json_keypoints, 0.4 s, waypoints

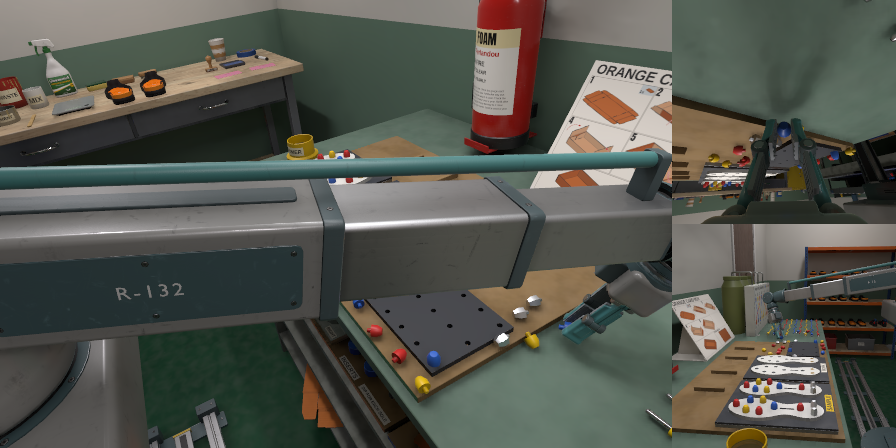R 695 -101 39, -31 37 -88, -81 -59 4, 17. Base. Camera 252 -359 525, 31 78 -54, 89 -44 -12
{"arm": {"points": [731.9, -145.7, 144.0, 709.7, -90.3, 38.2, 679.7, -112.2, 39.6]}, "base": [0.0, 0.0, 0.000]}

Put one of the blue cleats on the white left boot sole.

{"arm": {"points": [706.8, 3.6, 185.6, 679.3, 1.9, 68.4, 663.0, -8.2, 74.0]}}
